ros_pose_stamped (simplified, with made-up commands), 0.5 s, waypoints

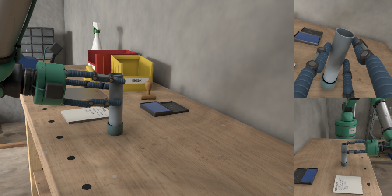R 613 -577 1007, -76 -63 -15, -42 30 86, 51. Camera 350 69 1201, 25 -92 -29, -96 -28 5
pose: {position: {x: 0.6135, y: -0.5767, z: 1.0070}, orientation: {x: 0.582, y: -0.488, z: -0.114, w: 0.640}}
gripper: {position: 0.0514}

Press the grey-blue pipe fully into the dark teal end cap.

pose: {position: {x: 0.6136, y: -0.5767, z: 1.0026}, orientation: {x: 0.582, y: -0.488, z: -0.114, w: 0.640}}
gripper: {position: 0.0421}
